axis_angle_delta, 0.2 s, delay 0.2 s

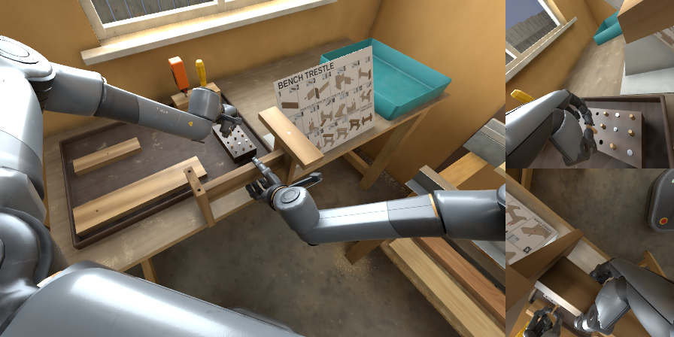R 507 125 954, 68 73 -1, 0 -1 -100, 63, tips 16 10 124, 27 89 125, 6 90 125, -16 90 121. L 655 264 931, 0 0 -100, -100 -3 0, 0, tips 17 -36 107, 25 -55 108, 6 -45 63, -13 -42 57. Base. Camera 123 22 1500, 57 17 -80, 29 -96 0

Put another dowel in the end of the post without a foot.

right position: 2.6 1.7 0.2; rotation: -0.05 -0.02 1.00 1.9; gripper: 4.8; thumb: 0.5 4.7 -1.3; index: 0.1 -2.9 -0.3; middle: -0.3 -1.9 -0.3; ring: -0.5 -0.8 0.0
left position: 2.1 2.2 0.1; rotation: 0.03 -0.12 0.99 2.3; thumb: 0.1 -0.4 -0.2; index: 0.0 0.4 -0.2; middle: 0.0 0.0 0.0; ring: 0.0 0.1 0.0
base: -3.0 0.1 -2.0
